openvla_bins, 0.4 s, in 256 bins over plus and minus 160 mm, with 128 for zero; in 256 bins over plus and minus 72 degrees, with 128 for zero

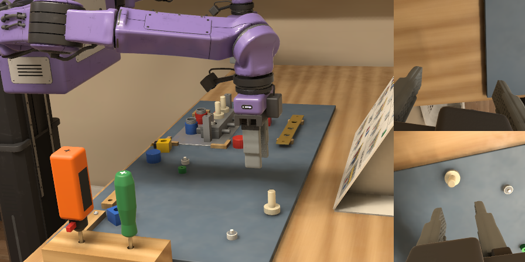R 108 44 1131, 7 94 34, -33 34 -88, 40. L 139 -222 1846, 7 94 34, -59 31 -75, 94. Base. Camera 558, -7 -94 -34

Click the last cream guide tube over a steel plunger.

128 128 128 128 128 129 108 128 128 128 128 128 128 255 131 128 129
